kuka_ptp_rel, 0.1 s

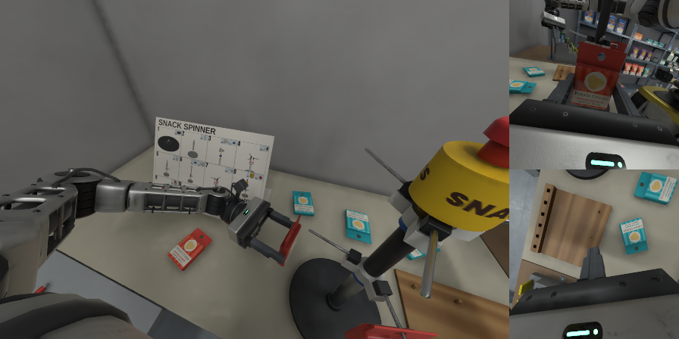R joints 110 67 -124 75 -56 89 -119, 415 -414 163, -21 37 -91, 87 50 0, 0. L joints 52 52 -87 105 -10 51 -118, 311 24 153, -25 -97 5, -97 25 0, 69. Torso joints 441. Base. Head 20 40. Camera 120 29 504, 72 26 -64, 34 -94 0

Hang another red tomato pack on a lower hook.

R: GRIP(0.3)
L: PTP_REL {A1 0.75, A2 -0.21, A3 0.17, A4 1.00, A5 -0.17, A6 -0.89, A7 1.19}
L: GRIP(58.9)
